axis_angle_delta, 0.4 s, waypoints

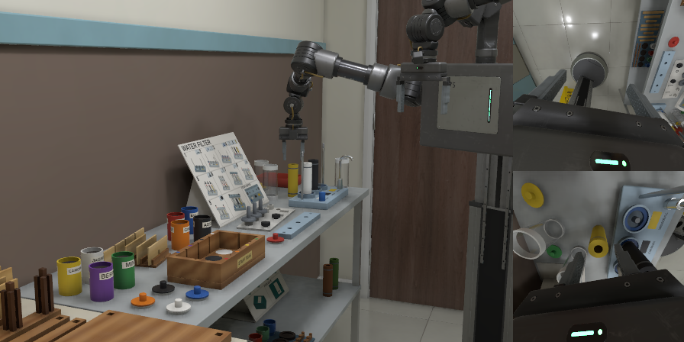R 207 -730 158, 0 0 -100, -73 68 0, 56. L 452 81 407, 0 0 -100, 26 -97 0, 110. Base. Camera 1801 1143 528, -59 -79 -17, -80 60 0

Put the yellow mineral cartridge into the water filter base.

right position: 0.1 0.0 -4.1; rotation: -0.84 -0.52 0.13 0.1
left position: 0.0 0.0 0.0
base: 0.0 0.0 0.0
